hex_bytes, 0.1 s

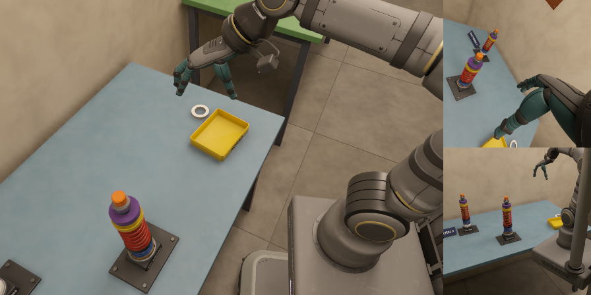R -13 406 436, 0 100 0, -99 0 11, 81, tips 13 -10 103, 18 89 104, 3 90 105. Base. Camera 852, 3 80 60, 100 -4 0

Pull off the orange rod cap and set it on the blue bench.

8008008008008008000008008008008008008008008008008327F7801
